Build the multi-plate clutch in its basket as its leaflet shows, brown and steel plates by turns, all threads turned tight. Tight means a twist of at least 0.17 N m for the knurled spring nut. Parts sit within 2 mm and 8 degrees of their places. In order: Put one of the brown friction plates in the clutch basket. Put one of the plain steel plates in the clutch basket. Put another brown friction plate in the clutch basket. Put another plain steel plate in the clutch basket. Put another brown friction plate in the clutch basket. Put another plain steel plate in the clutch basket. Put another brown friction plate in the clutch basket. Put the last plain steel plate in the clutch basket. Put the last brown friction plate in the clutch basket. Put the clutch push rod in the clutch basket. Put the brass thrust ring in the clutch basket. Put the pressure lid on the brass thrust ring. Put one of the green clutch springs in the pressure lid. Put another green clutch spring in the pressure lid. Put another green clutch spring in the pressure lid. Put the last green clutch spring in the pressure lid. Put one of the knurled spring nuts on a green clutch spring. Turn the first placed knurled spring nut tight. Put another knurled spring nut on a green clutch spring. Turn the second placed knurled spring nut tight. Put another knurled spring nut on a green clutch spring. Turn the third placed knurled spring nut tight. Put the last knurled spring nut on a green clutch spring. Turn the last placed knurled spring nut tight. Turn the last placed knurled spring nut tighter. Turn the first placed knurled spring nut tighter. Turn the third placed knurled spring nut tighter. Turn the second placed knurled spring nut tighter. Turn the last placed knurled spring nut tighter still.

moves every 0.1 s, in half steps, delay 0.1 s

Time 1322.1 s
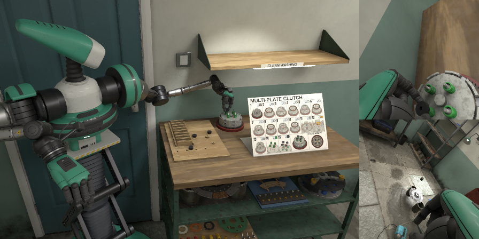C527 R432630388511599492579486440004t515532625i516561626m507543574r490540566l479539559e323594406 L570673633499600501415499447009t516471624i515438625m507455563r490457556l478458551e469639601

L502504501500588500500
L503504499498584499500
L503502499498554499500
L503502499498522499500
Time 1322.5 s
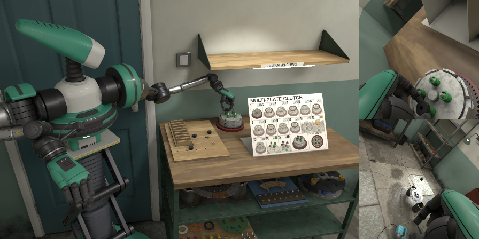C527 R432630388511599492579486440004t515532625i516561626m507543574r490540566l479539559e323594406 L570673633500600502400500506009t517471625i515438625m507455563r490457556l478458551e472635601

hold
hold
L500502500t500489497i501509497
L500498500497500501500t500496499i500503499
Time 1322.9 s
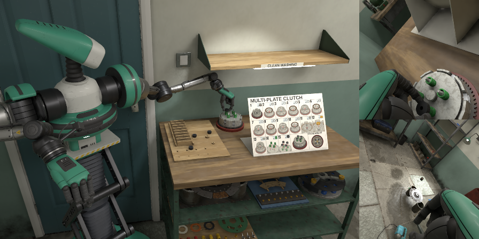C527 R432630388511599492579486440004t515532625i516561626m507543574r490540566l479539559e323594406 L570673633500600501401500515009t517471625i515438625m507455563r490457556l478458551e473633601

L500494500t500501500i500499500
L500490500500496500500t500502500
L500486500499478502500t500502500i500499500
L500486500495456504500t500502500i500498500
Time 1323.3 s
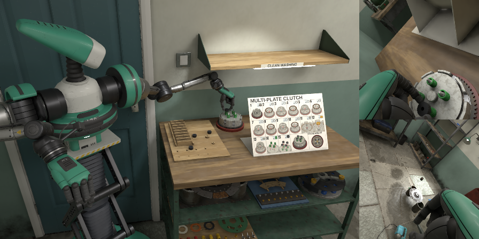C527 R433630388511599492579486440004t515532625i516561626m507543574r490540566l479539559e323594406 L571672633500600500401500513013t517473625i515436625m507455563r490457556l478458551e473633601

L499488497494434506500t500504500i500494500m500500502r500501501l500501501
L498490496493418508500t499508500i500490500r500503503l500500503e481506508
L495490490493412508500m500502507r500502506l500501504
L492490486492410509500t499504500i500495500m500502508l501502506
